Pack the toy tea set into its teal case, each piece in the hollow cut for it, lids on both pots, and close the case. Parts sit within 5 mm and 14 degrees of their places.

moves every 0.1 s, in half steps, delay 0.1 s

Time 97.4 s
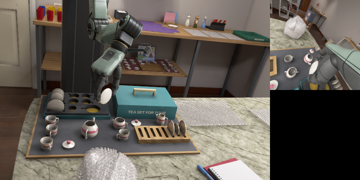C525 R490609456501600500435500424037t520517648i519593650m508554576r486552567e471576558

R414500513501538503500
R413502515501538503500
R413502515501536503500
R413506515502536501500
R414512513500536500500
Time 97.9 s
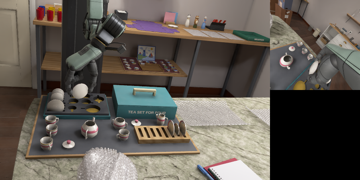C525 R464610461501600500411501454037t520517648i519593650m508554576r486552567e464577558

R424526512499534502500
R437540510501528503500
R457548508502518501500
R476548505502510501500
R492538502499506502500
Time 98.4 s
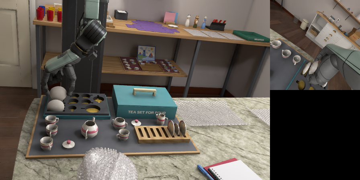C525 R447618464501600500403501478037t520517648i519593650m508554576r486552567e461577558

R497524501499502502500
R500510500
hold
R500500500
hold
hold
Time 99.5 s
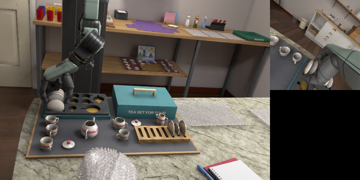C525 R446627464500600498402500479037t520517648i519593650m508554576r486552567e460578560

R499518502
R501512503
R501506503
R500504500
hold
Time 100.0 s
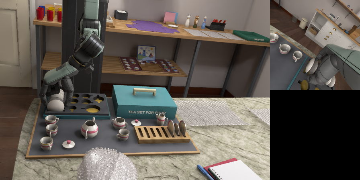C525 R446630465500600498402500479037t520517648i519593650m508554576r486552567e460578561

R500502500
hold
Rt500508499i501492499
Rt500503500i500497500
Rt500499500i500501500
hold
Rt500499500i500501500
Rt500499500i500501500
Rt500497500i500503500
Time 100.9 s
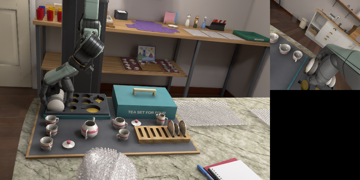C525 R446630465500600498402500479040t519516648i519595650m508554576r486552567e460578561

Rt500494500i500506500m500499504r500499503
Rt500496500m500499507r500499506
Rm500500507r500499506
R500498500m500500507r500499507
R500490500m500500506r500499506
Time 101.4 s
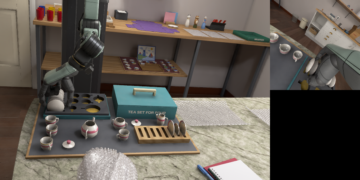C525 R446630465500600498402500479047t520511649i519601650m508553582r487550573e460578561

R500480500m500499505r500498505
R502466501
R507454499500498500500
R521448496500490500500
R539448492500484500500
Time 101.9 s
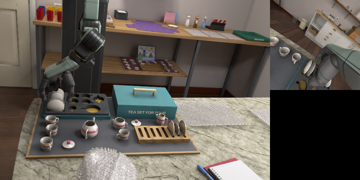C525 R447623465500600498402500478047t520511648i519601650m508552589r487548579e460578561

R561458491501476498500
R576470488501468498500m500500501
R584482486502466501500
R589494486500466500500
R589500486500464500500
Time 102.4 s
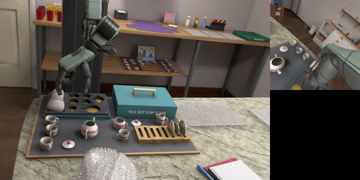C525 R466612461500600499412500452047t519511648i519601650m508552590r487548579e466577560

R589500486500464500500
R589500486501464498500
R586502487501464498500
R587500485499464497500
R589500486499464497500
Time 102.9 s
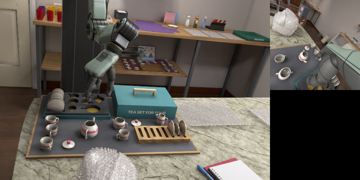C525 R489612458500600500431500427047t519511648i519601650m508552590r487548579e471576559

R588500488500464500500
R586500487500464500500
R587500485499464497500
R589500486499464497500
R587498485500464500500
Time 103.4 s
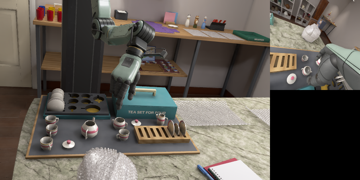C525 R514612454500600500461500408047t519511648i519601650m508552590r487548579e477573555

R589498486501464498500
R587500485499464497500
R587500485498464499500
R586502487498466499500
R583506487499466497500
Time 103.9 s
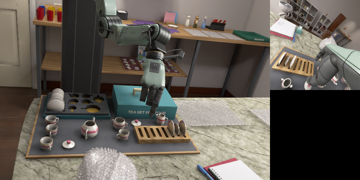C525 R538612450499600500495500400047t519511648i519601650m508552590r487548579e486568549

R570516489501470498500
R554522490499478497500
R533524494499486497500
R515520497
R504510498498498499500
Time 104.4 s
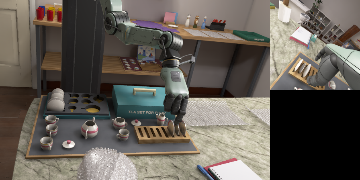C525 R556617447500600500520501402047t519511648i519601650m508552590r487548579e493562544

hold
hold
hold
R500508500
R500516500
